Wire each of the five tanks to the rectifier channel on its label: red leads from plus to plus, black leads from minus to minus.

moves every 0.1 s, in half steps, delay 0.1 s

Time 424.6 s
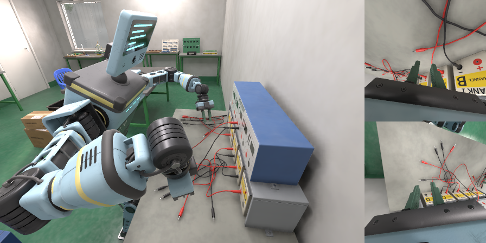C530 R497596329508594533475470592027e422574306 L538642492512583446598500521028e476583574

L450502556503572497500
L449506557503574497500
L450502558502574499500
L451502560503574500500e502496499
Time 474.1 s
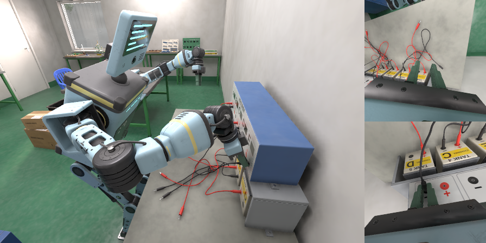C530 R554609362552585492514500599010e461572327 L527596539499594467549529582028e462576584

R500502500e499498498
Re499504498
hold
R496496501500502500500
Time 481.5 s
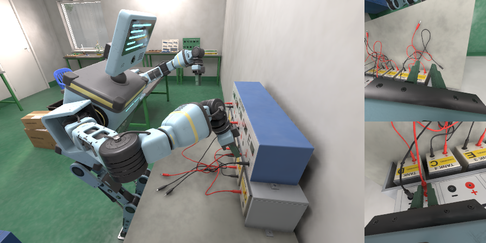C530 R551610375551586492514501599010e464569331 L526596539499594467549529582028e462576584

R550500491
R536504496
R527502495
hold
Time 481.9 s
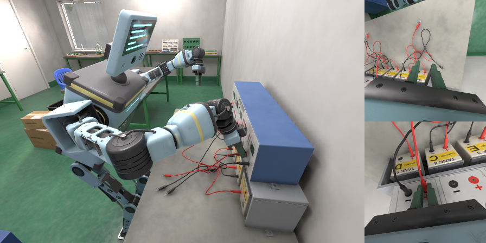C530 R556609374551586492514501599011e467569334 L527596539499594467549529582028e462576584

hold
hold
R513502497e496496495
R504502499e491496492
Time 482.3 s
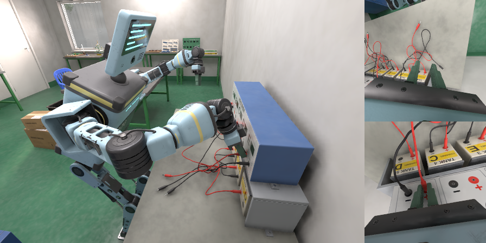C530 R556609374551586492514501599011e467569334 L526596539499594467549529582028e462576584

R500502500e494500492
R498502501500498497517e495500494
hold
hold
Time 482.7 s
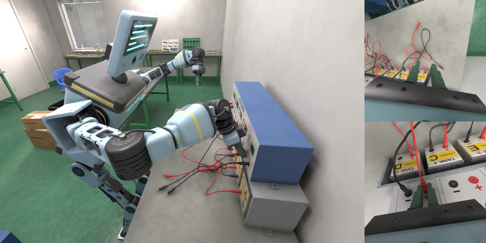C530 R556609374552585492514500599018e466569333 L527596539499594467549529582028e462576584

hold
R497496500
R483476501500494500500
R465458506500484500500
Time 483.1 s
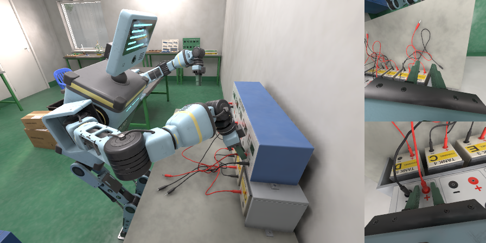C530 R556609374553585493514500599027e465569333 L527596539499594467549529582028e462576584

R446462507500462500500
R430484507500442500500
R430512504500432500500
R434534503500428503500e444530450
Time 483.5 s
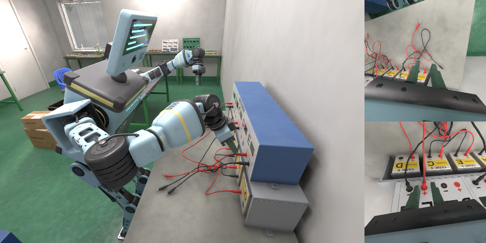C530 R545602375553585507487500599027e457568324 L527596539499594467549529582028e462576584

R436544502500426503500e451530461
R436544502500426500500e453532467
R435544501500426500500
R435542501500428500500
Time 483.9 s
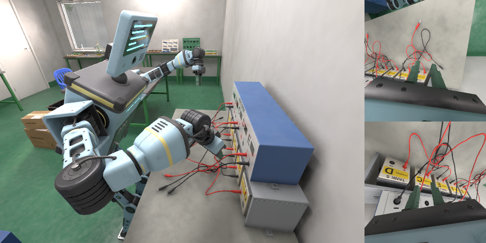C530 R530611376541585533436501577027e445575315 L527596539499594467549529582028e462577584

R433546499498428501500
R434544496498426501500
R434542493500426500500e490518495
R432542495500426500500e496514498
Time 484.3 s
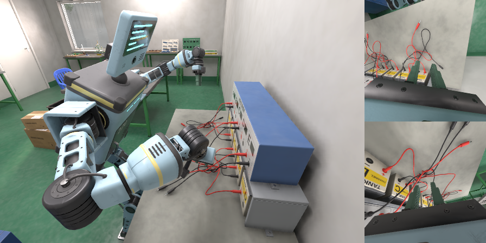C530 R517619376520585548408500538027e439582311 L527596539499594467549529582028e462576584

R431544493498426501500e501516502
R433544492498426501500e505518503
R434544491500428500500e505516503
R434544488499428498500e505512503
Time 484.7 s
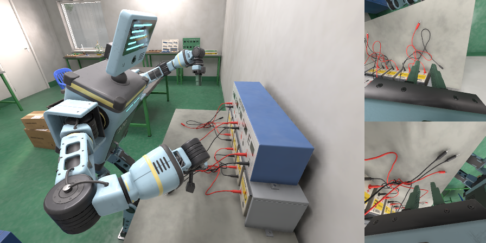C530 R500630374487586550403500476027e439585311 L527596539499594467549529582028e462576584

R434546488499428498500e505514503
R440548488500432500500e511518507
R455548491500448500500e511514507
R474546494500466500500
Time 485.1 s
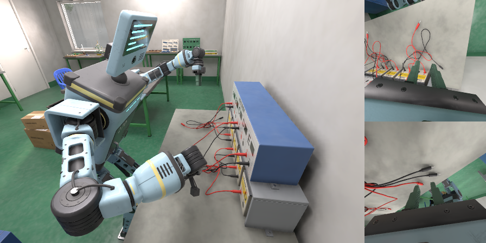C530 R486640372464586537429500429027e440589312 L527596539499594467549529582028e462576584

R487532498500482500500
R496518498
R500508500
hold
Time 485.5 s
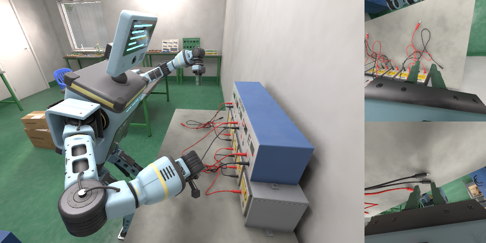C530 R482648371458586530442500418027e441591313 L527596539499594467549529582028e462576584

hold
hold
R500500500500484500500
R498500501500466500500
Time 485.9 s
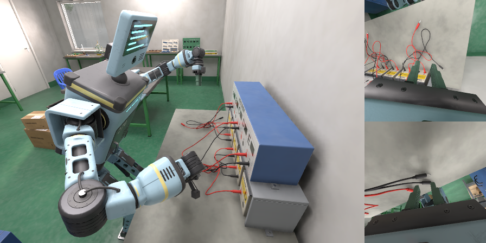C530 R482648371457586529443500418027e441591313 L527596539499594467549529582028e462576584

R498500501499452498500
R498500501499442498500
R498500501500438500500
R498500501498436501500e538498526
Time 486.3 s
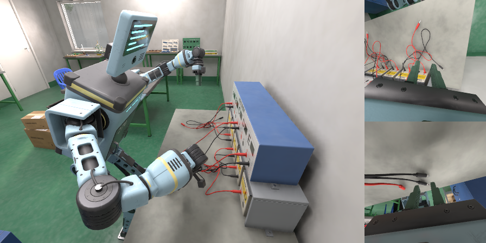C530 R482648371451586514473500404027e448592317 L527596539499594467549529582028e462576584

R500500503498436501500e538484526
R501500502500438500500e539468527
R503500500500438500500e535460525
R503500500500438500500e531462527
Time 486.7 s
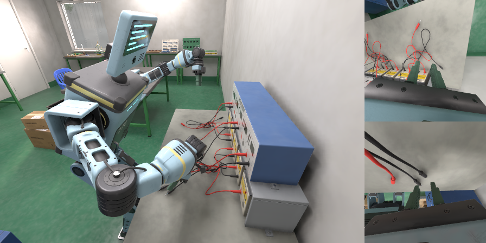C530 R482648371450586486527500404027e457589323 L527596539499594467549529582028e462576584

R504500502500438500500e528468526
R505502503500440500500e524466522
R503502503500452500500e518468518
R504498502500464500500
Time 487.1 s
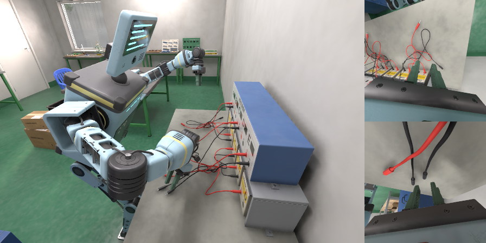C530 R483648372462585465568500426027e463581328 L527597539499594467549529582028e462576584

R503498500500478500500
R500502500500490500500
R500500500500496500500
hold
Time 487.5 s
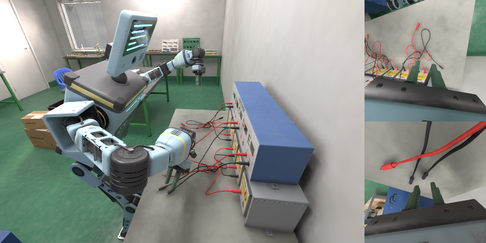C530 R483648372467585460578500437027e465578330 L527596539499594467549529582028e462576584

hold
R487512485497490503493
R475528471492482506500
R478540474492486506500
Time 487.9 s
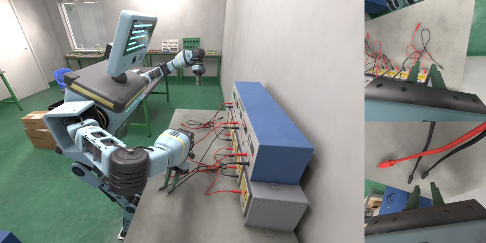C530 R481650370468584456581500441021e464579330 L527596539499594467549529582028e462576584

R490540488495492504500e506516508
R505528509
R515514524
R516508528
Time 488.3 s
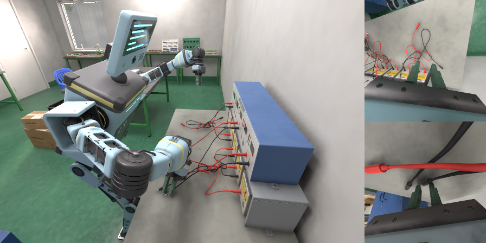C530 R480657369469582452584500446020e465582331 L527596539499594467549529582028e462576584

R514510522
R508508512
hold
R501502502502500499490
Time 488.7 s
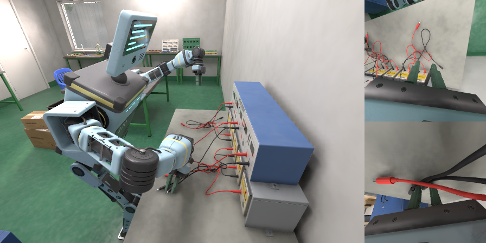C530 R482658372469582452584500446020e469584335 L527596539499594467549529582028e462576584

R501502502502500499490
R500502500500500500481
hold
hold
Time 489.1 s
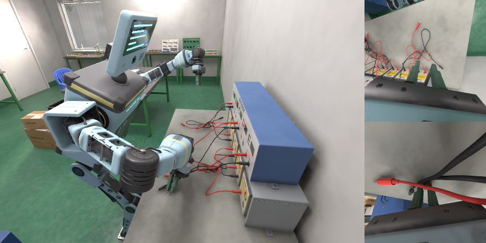C530 R483658373469582452584500446011e469584335 L527596539499594467549529582028e462576584

hold
hold
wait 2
R494494481502514499500
R487484461503532497500
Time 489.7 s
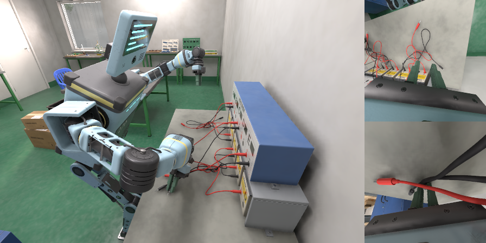C530 R483658373469582452584500446010e469584335 L527596539499594467549529582028e462576584

R484476451505544496500
R484470448503552497500e443484446
R488464452502562499500e447482453
R495462460502568499500e449484459
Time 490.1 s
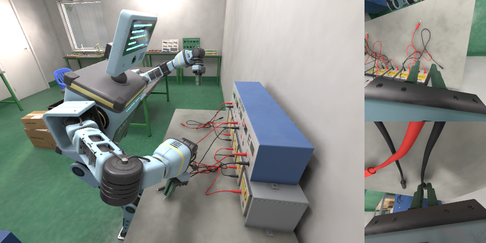C530 R480654363458584466563500422010e459582324 L527596539499594467549529582028e462576584

R497462463500572500500e445490460
R501460465500572500500e446488465
R499470472501572502500e455494472
R506474482500572503500e459496477
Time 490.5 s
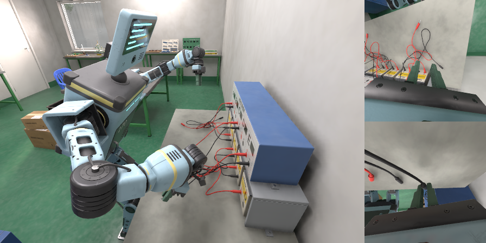C530 R479645354447585493513500401010e447579316 L527596539499594467549529582028e462576584

R513478491500572503500
R516486497501572504500
R516490500502572506500
R520488502504572505500
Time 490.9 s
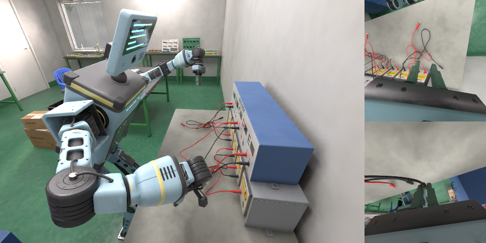C530 R481640352449583523458500409010e439579311 L527596539499594467549529582028e462576584

R523488502504572505500e463500484
R525490502504572505500e457498484
R528492502505572503500e459502485
R532496504507572502500
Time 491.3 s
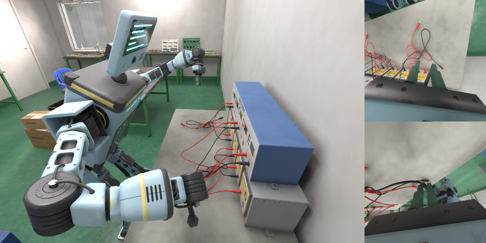C530 R486638352467581549417500445010e431579308 L527596539499594467549529582028e462577584

R536500506507572502500
R538502507507572502500
R541500507506572500500
R541502505504572499500
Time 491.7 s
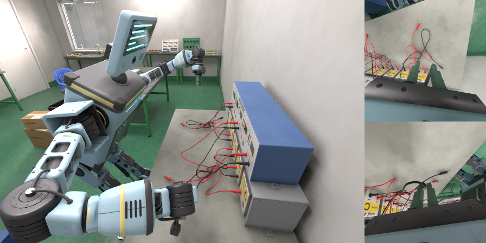C530 R494638354498577564400500497010e421581305 L527596539499594467549529582028e462576584

R542502503506572498500
R541502502506572498500
R541504499505566496500
R541508499503560497500e492494497
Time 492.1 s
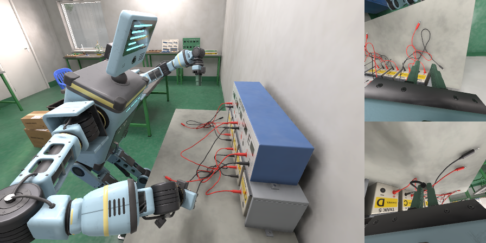C530 R503638354533575558414500550010e412583304 L527596539499594467549529582028e462576584

R543508500503554497500
R543506500502548496500
R540510500503544497500
R537510500503542497500
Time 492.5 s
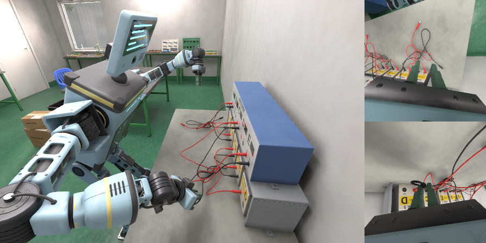C530 R513640354556572540441500581010e413582304 L527596539499594467549529582028e462576584

R538512499503542497500
R540512497502544496500e535520507
R540510497500544497500e538528507
R557522496500548497500e561536516
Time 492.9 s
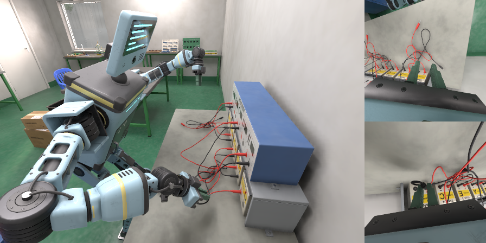C530 R520642354566570525466500594010e420584305 L527596539499594467549529582028e462576584

R584538494500556494500e597540533
R589544493502550496500e598540540
R576532493500532497500e577530537
R553518494500516500500e549514527
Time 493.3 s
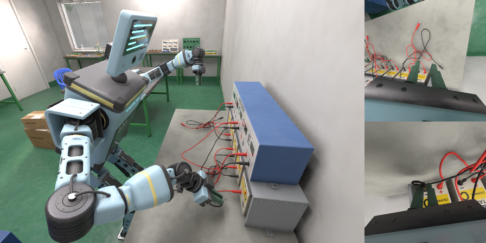C530 R535648354573568499502500600010e437592311 L527596539499594467549529582028e462576584

R530506495
R515502495500502500500
R506502498
hold
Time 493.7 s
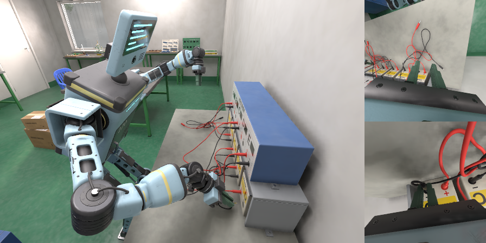C530 R545652352572568491513499599010e444594315 L527596539499594467549529582028e462576584

hold
hold
hold
hold
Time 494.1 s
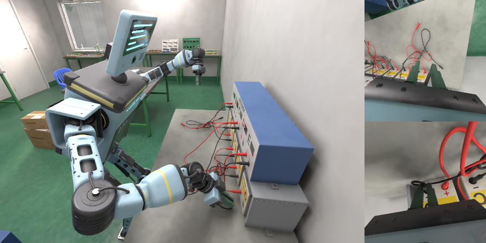C530 R545652352572568490514499599010e445594315 L527596539499594467549529582028e462576584

hold
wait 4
R517500496
R532500491
R532498494497500500500
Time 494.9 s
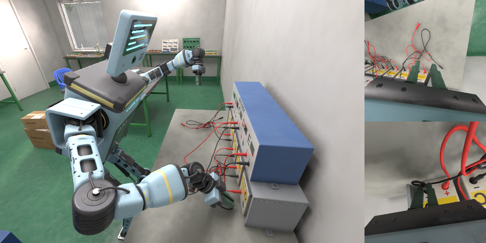C530 R547652352572568490514499599010e445594316 L527596539499594467549529582028e462576584

R526500496
R523500496500500500500
R523500496
R517500496
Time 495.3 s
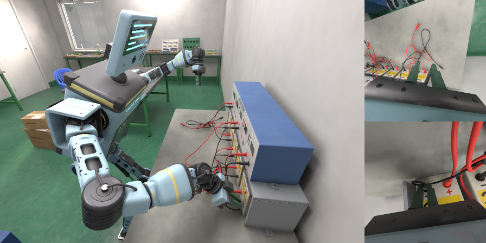C530 R552652351572568490514500599010e449594318 L527596539499594467549529582028e462576584

hold
hold
hold
R509502495498502491500
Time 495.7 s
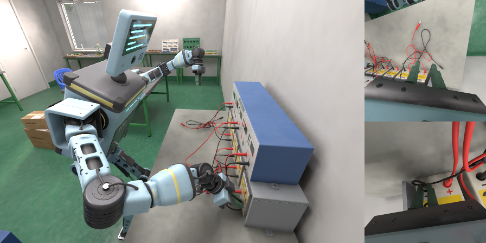C530 R553652351572569490513500599010e450594318 L527596539499594467549529582028e462576584

R506502498497502487500
R506502498498500491500
R509502498
R510502497
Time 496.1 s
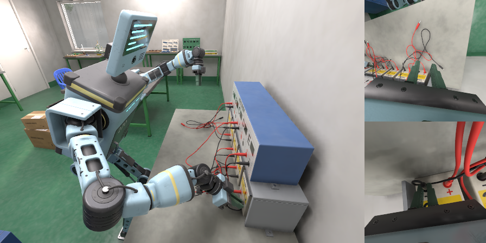C530 R553652351575565489514501599010e449596318 L527596539499594467549529582028e462576584

R510502497500500497500
R510502497
hold
hold
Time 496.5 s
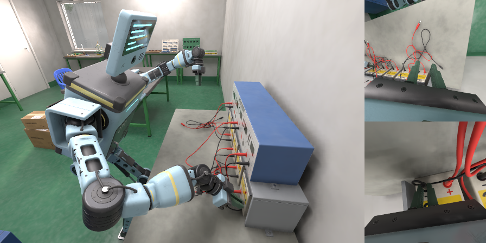C530 R553652351576564489514500599010e449596318 L527596539499594467549529582028e462576584

R506502498
R502502499
hold
R502502499500500500510
R502502499500500500508
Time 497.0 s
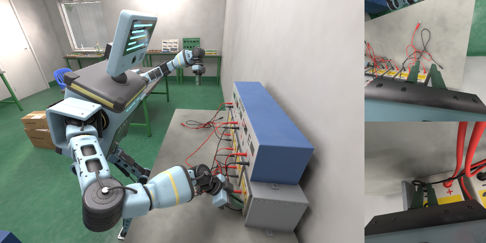C530 R553652351576564489514500599010e449596318 L527596539499594467549529582028e462576584

hold
hold
hold
R499502498501500504500
